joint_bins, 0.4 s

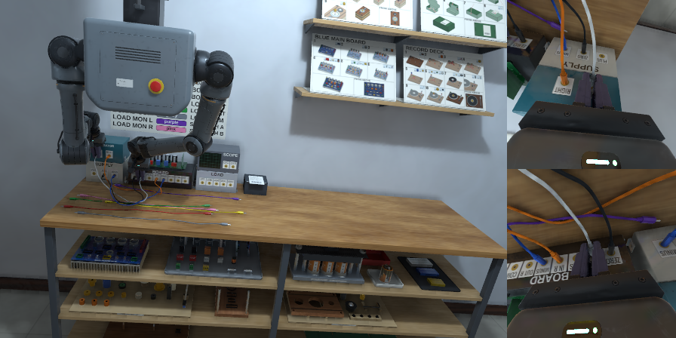R joints 23 -5 -63 62 11 -66 54, 473 92 856, 42 -1 -91, 2 100 0, 10. L joints -4 -2 15 106 -25 -76 9, 479 301 956, 41 -1 -91, 3 100 0, 10. Torso joints 605. Base. Camera -1291 -240 1549, 94 -12 -32, -9 -99 11

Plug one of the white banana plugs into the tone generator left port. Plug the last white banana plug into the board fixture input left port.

135 123 135 118 123 134 126 0 139 130 127 119 130 129 128 0 128 128 128 128
